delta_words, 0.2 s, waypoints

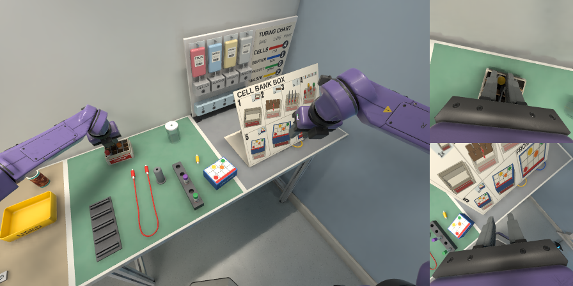R 247 390 387, 1 91 42, 100 0 -1, 28. L -415 559 503, -23 90 38, 86 0 52, 22. Base. Camera 623, 0 75 66, 100 0 0

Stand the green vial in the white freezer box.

R right 0 L right 4 up 22 near 2 cw 1 B500500500
